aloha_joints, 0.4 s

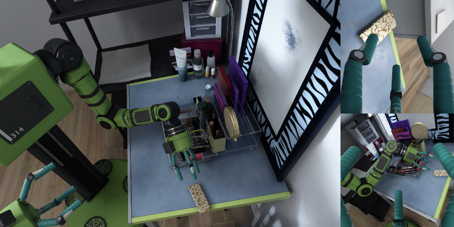R joints 23 29 -6 127 -79 67 -39, 412 -43 1131, 16 98 -7, 98 -15 14, 102. L joints 8 0 21 109 39 -81 -130, 535 218 845, 67 -45 -59, 57 -20 79, 62. Torso joints 723. Camera 772 -22 1619, -46 41 -78, 78 61 -14
[0.133, 0.003, 0.360, 1.896, 0.686, -1.420, -2.263, 0.61, 0.408, 0.511, -0.100, 2.211, -1.382, 1.172, -0.686, 1.00, 0.723]

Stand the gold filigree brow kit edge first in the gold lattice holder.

[0.090, 0.003, 0.319, 1.793, 0.682, -1.248, -2.444, 0.61, 0.408, 0.511, -0.099, 2.211, -1.382, 1.172, -0.686, 1.00, 0.723]
